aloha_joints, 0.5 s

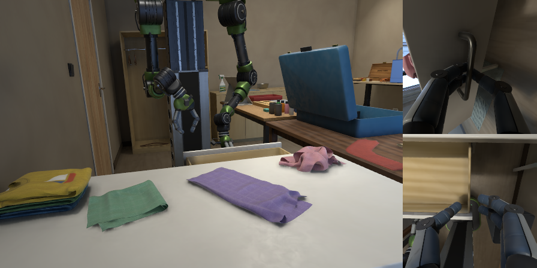R joints 0 -16 121 40 -94 94, 395 -147 907, 17 0 -99, 0 -100 0, 30, tips 0 -24 145, 12 23 147, -12 23 147. L joints -58 -30 87 -16 -50 63, 283 112 699, 82 -7 -57, -57 5 -82, 0, tips 0 3 142, 12 -2 144, -12 -2 145. Torso joints 702. Base. Camera 1448 -411 1149, -93 29 -24, 31 95 -4
[-1.016, -0.521, 1.526, -0.276, -0.865, 1.100, 0.00, 0.000, 0.003, 0.142, 0.012, -0.002, 0.144, -0.012, -0.002, 0.145, -0.007, -0.272, 2.112, 0.700, -1.641, 1.639, 0.24, 0.000, -0.024, 0.145, 0.012, 0.023, 0.147, -0.012, 0.023, 0.147, 0.702, 0.000, 0.000, 0.000]

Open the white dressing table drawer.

[-1.138, -0.541, 1.542, -0.295, -0.887, 1.230, 0.00, 0.000, -0.013, 0.133, 0.012, 0.011, 0.137, -0.012, 0.011, 0.138, -0.006, -0.273, 2.112, 0.700, -1.641, 1.638, 0.23, 0.000, -0.024, 0.145, 0.012, 0.023, 0.147, -0.012, 0.023, 0.147, 0.703, 0.000, 0.000, 0.000]
